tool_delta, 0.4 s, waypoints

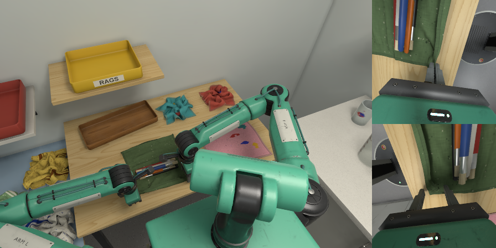R 8 895 527, 0 100 0, -39 0 92, 50. L -189 897 435, 6 98 21, 38 17 -91, 3. Base. Camera 921, 0 74 67, 100 -1 0

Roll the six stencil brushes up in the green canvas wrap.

R501499510500500500500 L500500500500500500501 B500500500
